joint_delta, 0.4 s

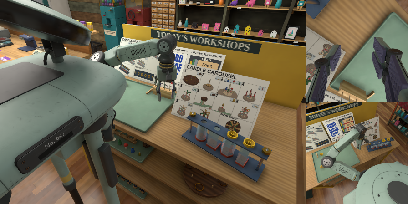R joints -41 109 58 117 57 107 61, 550 -140 192, 0 -1 -100, -54 84 -1, 54. Torso joints 620. Base. Camera -120 -442 652, 72 40 -56, 48 -88 -2

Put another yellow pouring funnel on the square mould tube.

R319498510529498485605500
